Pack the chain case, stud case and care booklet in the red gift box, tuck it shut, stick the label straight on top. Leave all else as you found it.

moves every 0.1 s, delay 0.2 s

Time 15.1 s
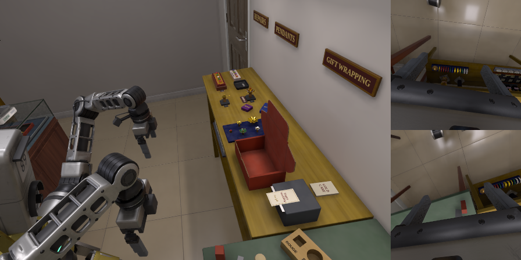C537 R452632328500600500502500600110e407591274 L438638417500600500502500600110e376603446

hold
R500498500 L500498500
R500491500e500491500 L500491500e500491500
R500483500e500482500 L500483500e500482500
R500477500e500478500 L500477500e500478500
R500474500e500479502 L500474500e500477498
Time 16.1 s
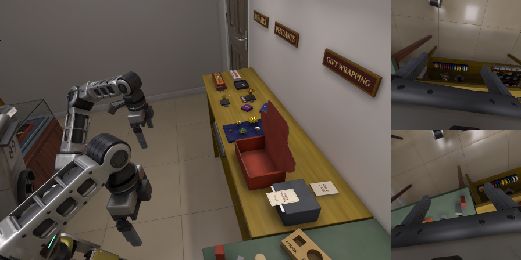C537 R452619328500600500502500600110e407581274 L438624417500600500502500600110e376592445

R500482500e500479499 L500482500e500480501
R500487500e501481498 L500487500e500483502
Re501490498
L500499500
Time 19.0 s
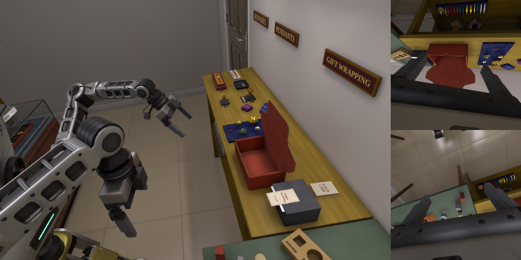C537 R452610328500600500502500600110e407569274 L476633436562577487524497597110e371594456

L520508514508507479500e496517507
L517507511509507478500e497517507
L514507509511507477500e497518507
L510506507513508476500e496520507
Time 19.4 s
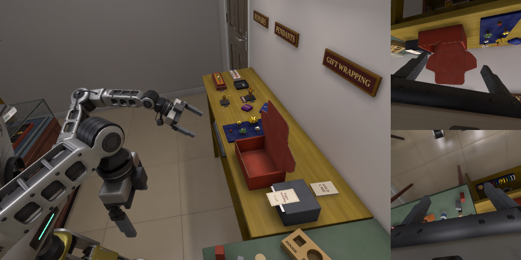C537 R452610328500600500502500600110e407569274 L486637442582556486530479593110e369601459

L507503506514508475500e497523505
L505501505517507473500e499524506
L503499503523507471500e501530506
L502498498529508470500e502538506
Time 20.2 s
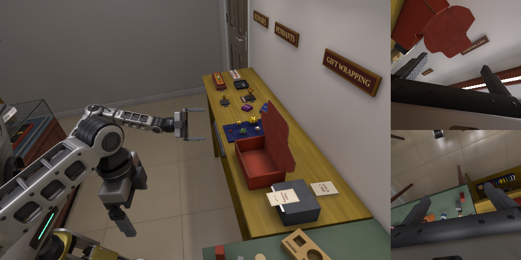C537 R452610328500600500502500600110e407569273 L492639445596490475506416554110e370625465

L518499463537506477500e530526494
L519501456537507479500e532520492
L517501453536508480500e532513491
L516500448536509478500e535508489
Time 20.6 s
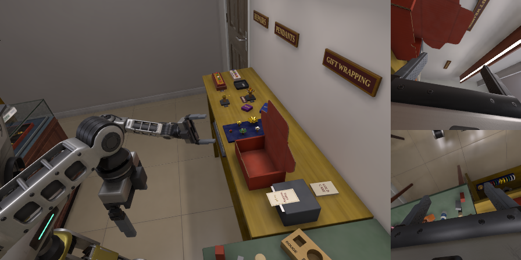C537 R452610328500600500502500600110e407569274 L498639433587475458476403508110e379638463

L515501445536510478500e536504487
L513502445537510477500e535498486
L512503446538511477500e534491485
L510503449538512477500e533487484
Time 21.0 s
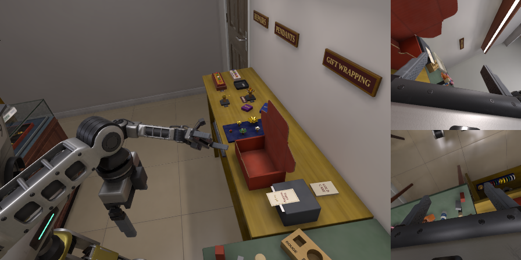C537 R452610328500600500502500600110e407569274 L505639411572477434444425465110e394642458

L509504453537512476500e531482483
L507506458537513476500
L505507463538514477500
L503510469539515478500e524475481
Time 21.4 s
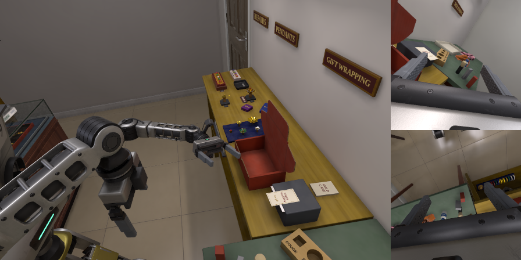C537 R452610328500600500502500600110e407569274 L509641388553497415417477449110e409637450

L501513475539517478500e520470480
L498517483539518480500e519470480
L496520492539519483500e516472480
L494519501539521486500e513471479
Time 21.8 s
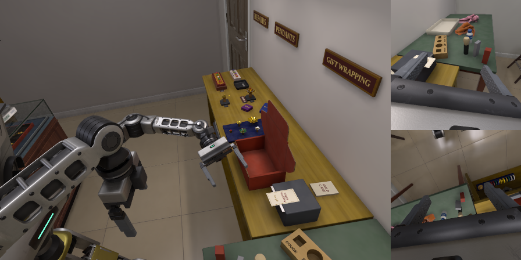C537 R452610328500600500502500600110e407569273 L510645374537531412410534474110e420627441

L492518510539521490500e511472479
L492515519538519493500e507474481
L493511526535517495500e505476483
L494506530532515497500e503477484
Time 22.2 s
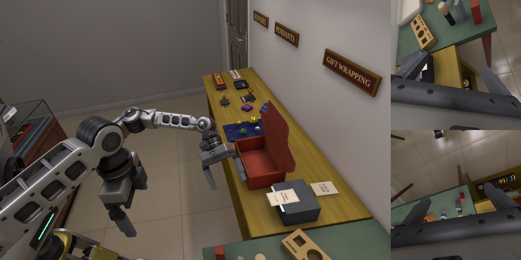C537 R452610328500600500502500600110e407569274 L507653374524570433421554529110e425614433

L494501531530513499500e502479484
L495496531527511500500e501482486
L495492529524509501500e501484487
L495490527520507502500e500486489
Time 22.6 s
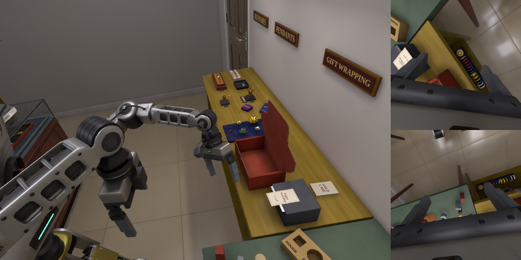C537 R452610328500600500502500600110e407569274 L505656387518594470436534569110e426604426

L496490523517505502500
L497490519514504501500
L498492514511503501500
L499494510507501501500
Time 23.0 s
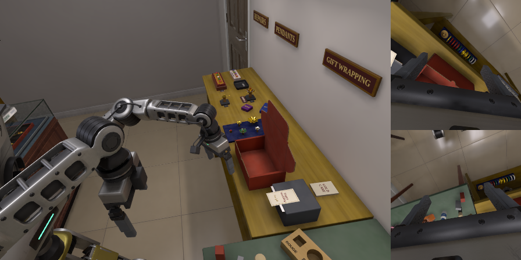C537 R452610328500600500502500600110e407569274 L503652399515599498444509582110e426598421

L499497505504500501500
L499499502
hold
hold
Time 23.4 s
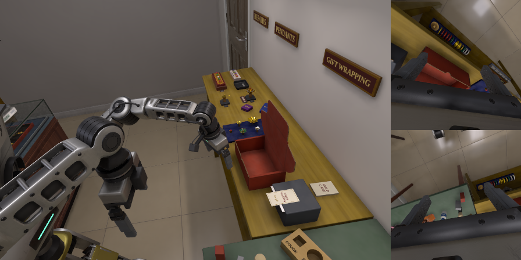C537 R452610328500600500502500600110e407569273 L502649403514599510446499584110e426596419

hold
B500500504
B500500513
B500500525
R500500501 L500500501 B500500538
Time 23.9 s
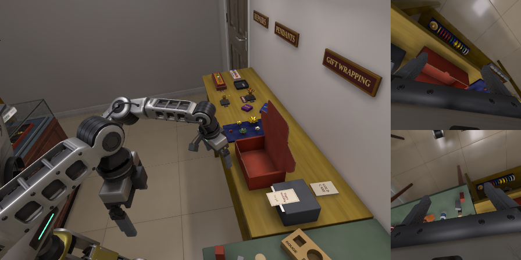C537 R452610328500600500501500600110e407569274 L502649404513599510446498584110e426596419

B500500549
L499500502 B500500558
R500500501 B500500566
B500500571
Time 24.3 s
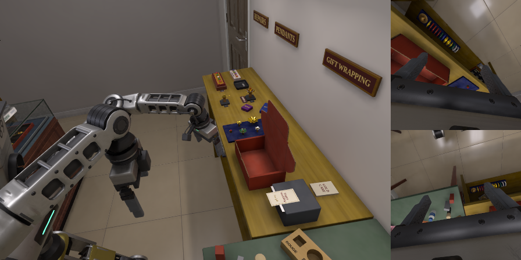C537 R453610341500600500488500599110e414569280 L492649423512599512436499577110e416596427

R499500501 B500500575
B500500576
B500500575
B500500571
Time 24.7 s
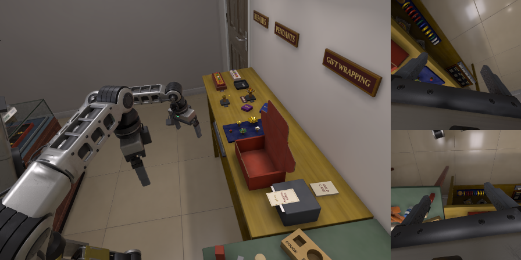C537 R449610363500600500467500594110e424569295 L469649451509599514421499561110e395596439

B500500565
B500500558
B500500548
B500500538
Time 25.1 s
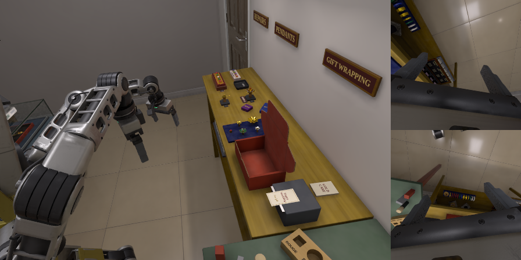C537 R441610383500600500448500585110e431569311 L442649473506599516410499543110e372596445

R501500499 L501500499 B500500526
B500500513
R501500499 L502500499 B505500508
B516500518
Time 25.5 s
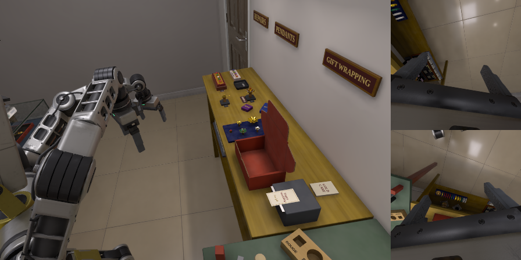C537 R435610392500600500439500580110e433569321 L428649482504599516406499533110e358596447

L500501501 B531501535
B545502551
R500501503 L499502503 B553503561
B555503564
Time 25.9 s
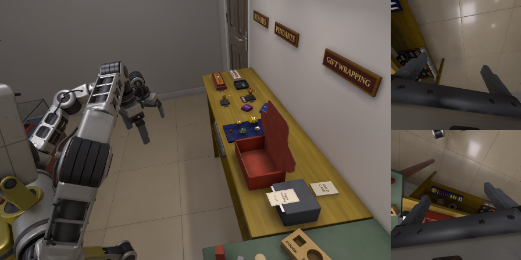C537 R438610403500600500434500575110e439569329 L424649492503599517403499526110e357596451

B552503561
B545502552
B533501538
B518501521
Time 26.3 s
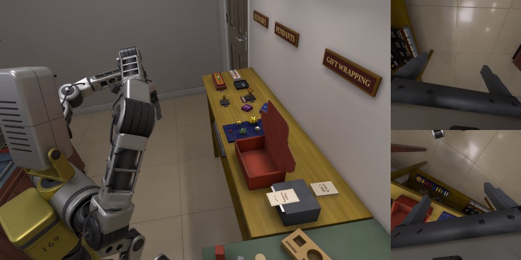C537 R441610434500600500421500561110e456569362 L410650519500599517400499508110e353596466

R500499497 L501498498 B507501504
L501498498 B507500488
B516499475
R503501501 L503501501 B528499463
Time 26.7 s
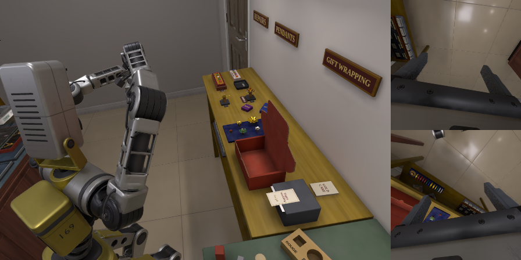C537 R441610443500600500418500557110e461569376 L407649527499599517400499503110e351597472

L503502501500501500500 B538499453
B545498443
B551497435
L501500500 B555496429
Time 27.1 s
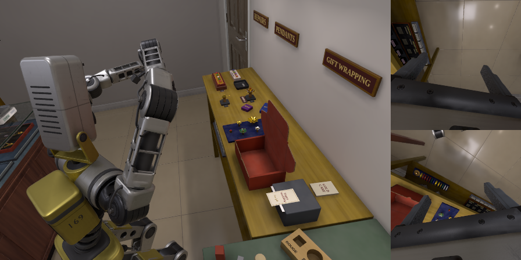C537 R459610445500600500426500567110e469569375 L435649532502599517401499516110e369597483

B558496426
R501500499 L501500500 B559496424
B559496424
B557496426
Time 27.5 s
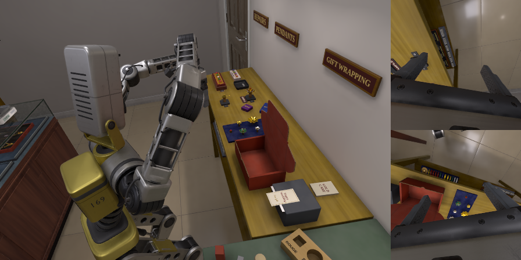C537 R491610444500600500442500581110e485569374 L486649534505599516407499537110e410597500

B553496431
B548497438
B542498447
B534499456
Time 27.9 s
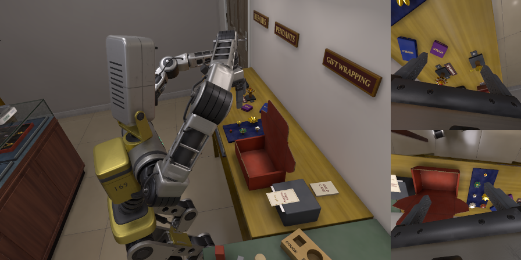C537 R522610436500600500461500592110e501569369 L538650525508599515417499556110e456597508

R499500501 L498499501 B525499467
B515499480
B506500492
R498499501 L498500501
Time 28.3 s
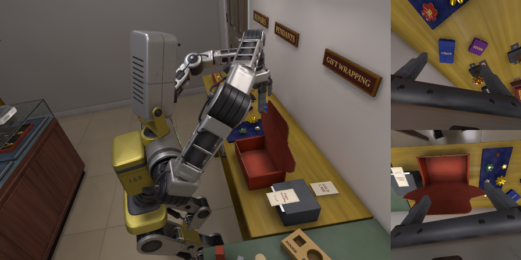C537 R539610429500600500472500596110e510569364 L565649515510599514425499566110e485597508

hold
hold
hold
L504507502500498500465
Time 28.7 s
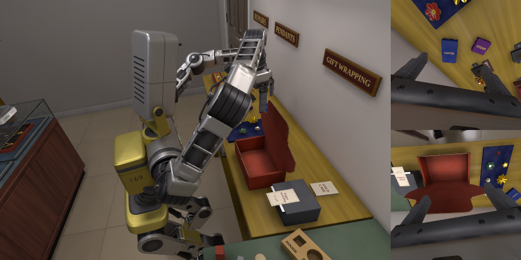C537 R539610429500600500473500596110e511569364 L565649515510599513425499566110e487597509

L509515504501495499500e509514500
L515524507502493498500
L518529509501491498500
L515525507501492499500
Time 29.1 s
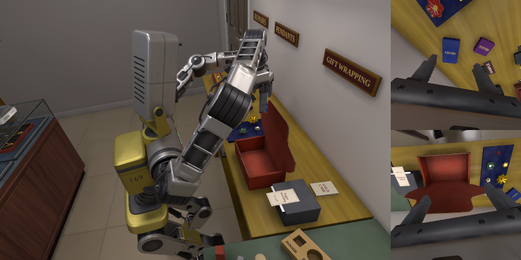C537 R539610428500600500473500596110e511569364 L568654516511598515422499563075e489599508

L511517505501495499500
L505508503
hold
hold
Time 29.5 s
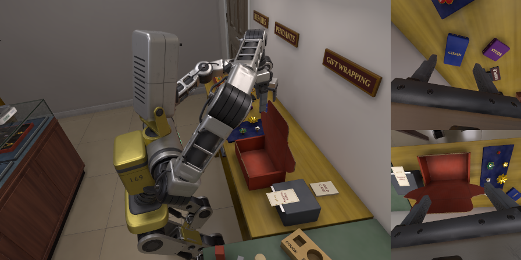C537 R539610428500600500473500596110e511569364 L574663519511598517416500555075e496607505

hold
L502510501
L503521503
L504531505
L505534506
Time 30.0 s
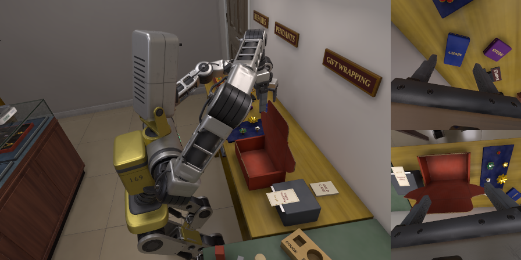C537 R539610428500600500473500596110e511569364 L574665519511598517416500555075e496608505

L504528504
L502519503
L501509502
hold
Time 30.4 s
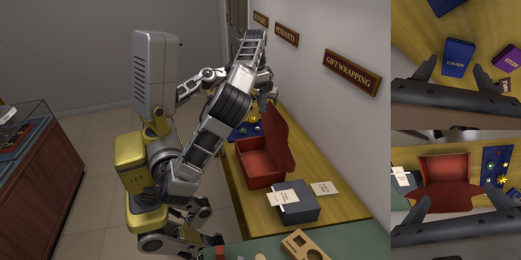C537 R539610429500600500473500596110e511569364 L576678521511598517416500555075e499616504

hold
L500500500500500500469
hold
hold
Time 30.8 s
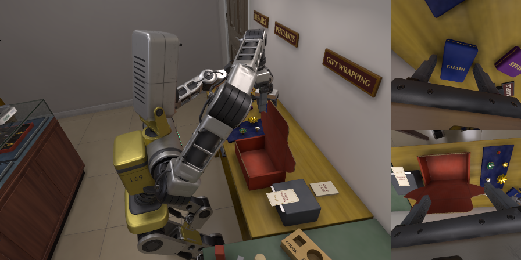C537 R539610428500600500473500596110e511569364 L576681522511598517416500555075e499617504

hold
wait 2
R500501492 L499493499
R500503482 L498485497
R500504467 L497472495
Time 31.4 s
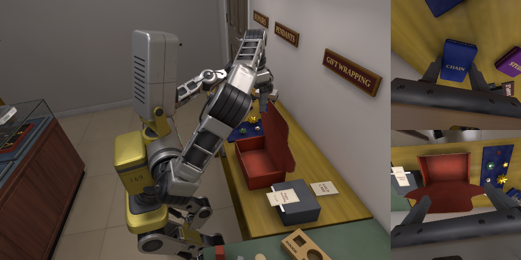C537 R539610428500600500473500596110e511569364 L576681522511598517416500555053e499617504

R500506456e498499456 L495464492500499500500
R500507449e495501451 L492459487500498500500
R500507446e494506449 L488461481500496500500
R500507445e493510450 L483469473500494500500
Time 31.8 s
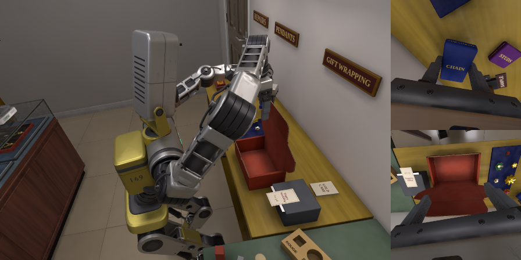C537 R539612416500600500473500596110e511569350 L575670520511598517416500554053e497611505

R500507446 L479478465500493500500
R500507446e498523452 L475488459500492501500e484482506
R500507445 L472495455500491501500
R501508445 L472498453499491500500
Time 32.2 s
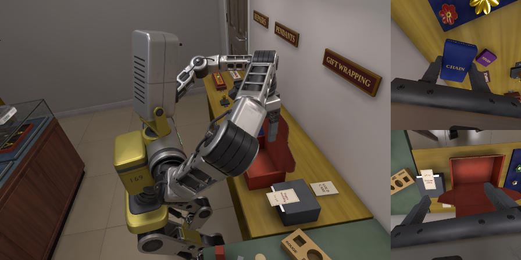C537 R538615392500600500473500596110e507573328 L568656508510598518412500548053e490599507

R500507447 L471498454499492500500
R500506454 L471499454499492501500
R500505462e495527475 L472499453500492501500
R500503475 L473499453500491500500
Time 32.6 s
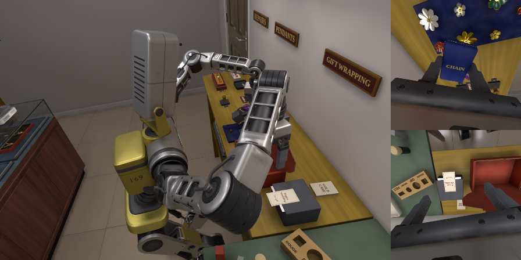C537 R537618368500600500473500596110e504586308 L555654489508598520407500536053e485593508

R500502487 L473499453499491500500e501485484
R501500495 L478500452499492500500e505486478
L485500451500492500500e511489473
R500500500 L494501449500491501500e518494467
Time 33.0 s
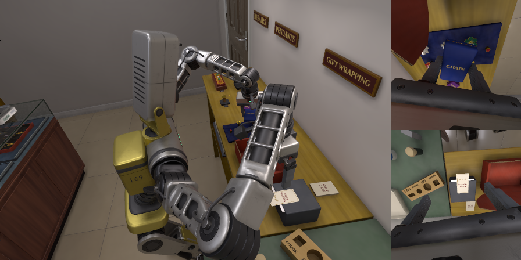C537 R537620357500600500473500596110e502594301 L542654469505598520403500524053e485587503

L502502448499491501500e521497461
L506503446499492500500
L508503446500492499500
L508502446500492500500
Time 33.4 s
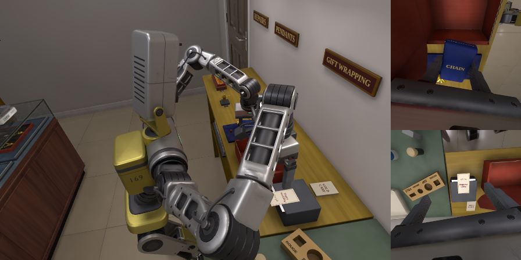C537 R537620356500600500473500596110e502594301 L538654447502598521401499511053e491583488

L508502447500492500500
L508503449500492500500
L507502454499493499500
L505502466499495499500
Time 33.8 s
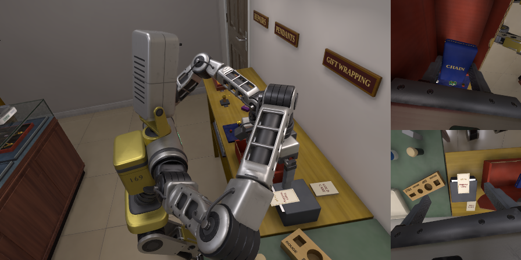C537 R537620356500600500473500596110e502594301 L541655423499598521400499499053e499587468

L503501478500496500500
L502501490500498500500
L501500497
hold
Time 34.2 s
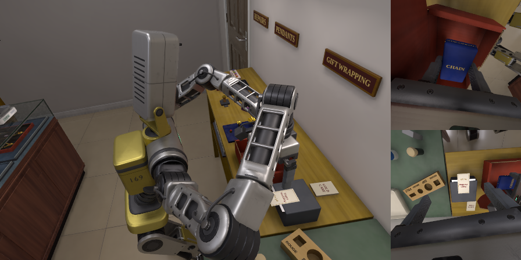C537 R537620356500600500473500596110e502594301 L543656408497598521401499490053e501592453

hold
L500510500e500501499
L500523500e503506499
L500536500e509517502
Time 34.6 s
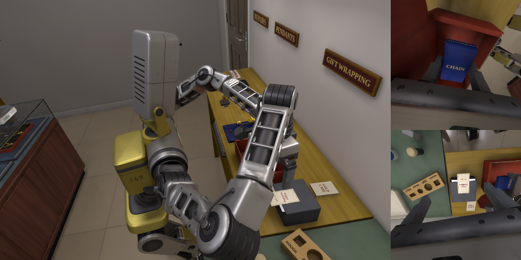C537 R537620356500600500473500596110e502594301 L543656407498598521401500489053e501592453

L501543501e513524505
L500540500e511522503
L500530500e508519503
L500518500e506515503
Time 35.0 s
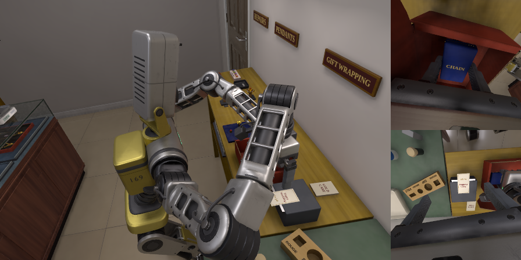C537 R537620356500600500473500596110e502594301 L543672407497598521401499489053e505598453

L500509500500500500510e503509505
L500503500500500500509
R500500500
hold
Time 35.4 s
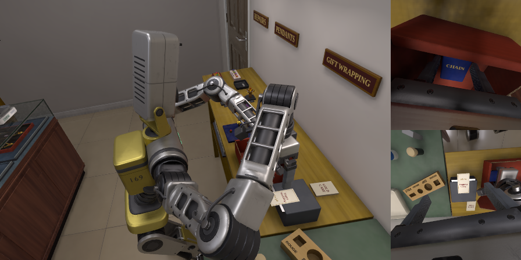C537 R537620356500600500473500596110e502594301 L543680407498598521401500489063e508605454

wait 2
L500493500
L500485500
L500473500
L500464501
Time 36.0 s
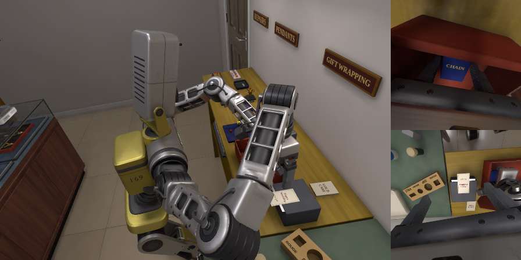C537 R537620356500600500473500596110e502594301 L543679407498598521401500490062e508605454

L499461505500501500500
L498464511499503500508
L496474524499505501500
L495485537498508501500
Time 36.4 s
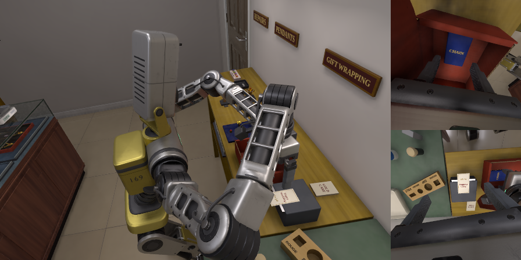C537 R537620356500600500473500596110e502594301 L543665408498598521400500490062e505598456

L494492547498510501500
L492496552498511501500e486491552
L492498554498511501500e483494551
L492498554498511501500e480499550
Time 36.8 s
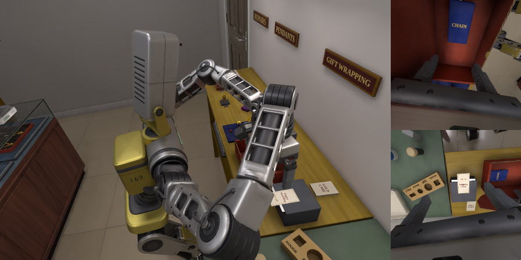C537 R537620356500600500473500596110e502594301 L541656423499598518400499501070e502592472

L492498553498511501500e478503548
L492498553498511502500e476505546
L494498554498512501500e474507543
L495499554498512501500e473509539
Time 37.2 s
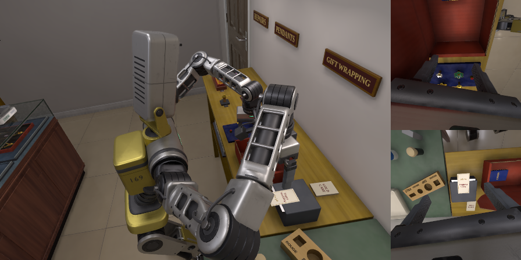C537 R537620356500600500473500596110e502594301 L538656446501599515402498519070e494591495

L499499553498511501500e475511534
L504499553498511501500e478512528
L507500553498511502500
L509500553498512502500
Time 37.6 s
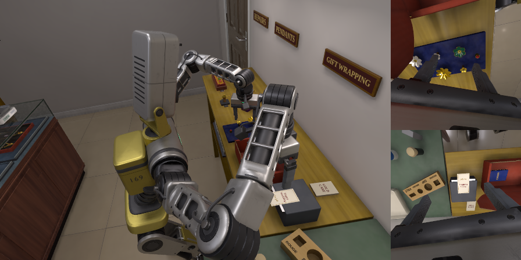C537 R537620356500600500473500596110e502594301 L537655470502599511407498536070e483595512

L511500553498512501500
L511501553498512500500
L511501553498511500500
L510501553498511501500
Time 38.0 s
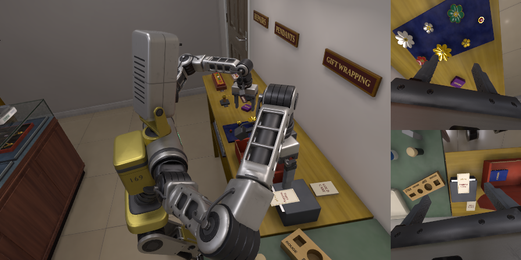C537 R537620356500600500473500596110e502594301 L541655493501600507414498551070e476601521

L510504551498512501500e502507502
L510509548498512501500e505506499
L508514540499511501500e507510499
L506518530499509500500
